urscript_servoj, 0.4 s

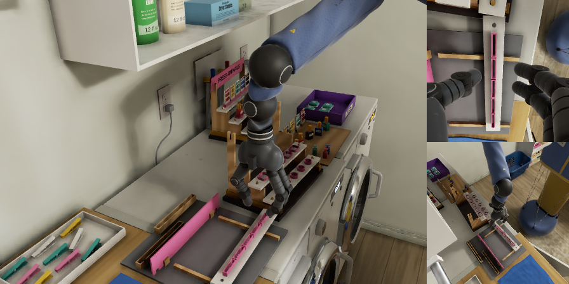R joints 106 10 -117 90 -66 17 -11, 790 54 114, -3 0 -100, -100 -1 3, 46, tips 0 -36 176, 15 33 178, -15 33 178. Torso joints 738. Camera 431 815 720, 48 -75 -46, -85 -53 -4
servoj([1.8459, 0.1827, -2.0410, 1.5715, -1.1594, 0.2898, -0.1992])
rq_move(178)
set_thumb([0.000, -0.036, 0.176])
set_index([0.015, 0.033, 0.178])
set_middle([-0.015, 0.033, 0.178])
set_torso([0.738])

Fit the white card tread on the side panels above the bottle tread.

servoj([1.7770, 0.0852, -2.0489, 1.4781, -1.1341, 0.2587, -0.2180])
rq_move(173)
set_thumb([0.000, -0.037, 0.176])
set_index([0.015, 0.035, 0.178])
set_middle([-0.015, 0.035, 0.178])
